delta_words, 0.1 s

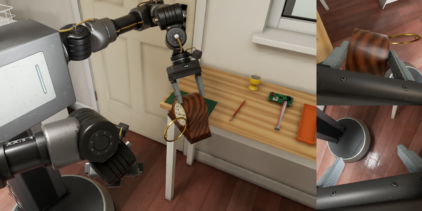R -116 577 442, -12 85 51, 99 8 10, 110. L 115 549 744, 27 80 -53, -90 0 -44, 80. Camera 1496, 0 62 78, 100 0 0

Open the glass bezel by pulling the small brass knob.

R left 1 up 1 tipaway 0 L right 17 up 5 away 45 tipnear 1 ccw 8 close 10
